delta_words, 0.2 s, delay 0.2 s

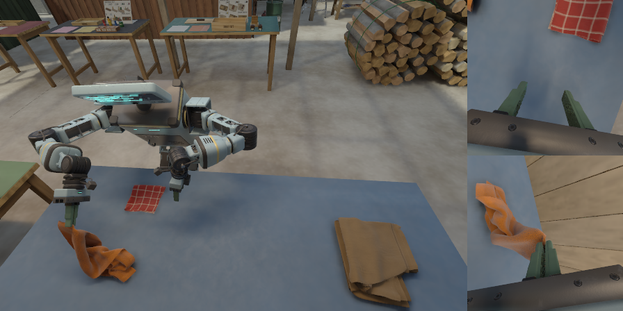R -605 689 350, -1 57 -82, -5 -82 -57, 3. L -272 784 537, -22 97 -8, 10 10 99, 61. Base. Camera 1736, -3 72 69, 100 4 0

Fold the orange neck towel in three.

R right 20 up 81 near 2 tipnear 1 ccw 2 tipright 1 open 2 L right 0
